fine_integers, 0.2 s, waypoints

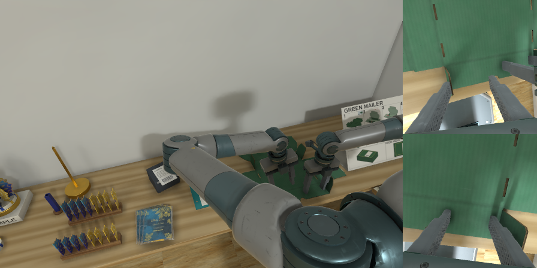R 512 -153 795, 0 0 -100, -1 -100 0, 70. L 513 6 874, 0 -24 -97, -1 -97 24, 69. Base. Camera -53 408 1645, 79 -12 -60, -22 -97 -8
51241,-15338,79467,31406,-100,40,6994,51252,568,87433,28989,-106,34,6920,0,0,0

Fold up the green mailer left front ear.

51232,-15358,78288,31401,-115,-41,7040,51308,-1493,85933,27420,-99,55,6970,-2,4,-2
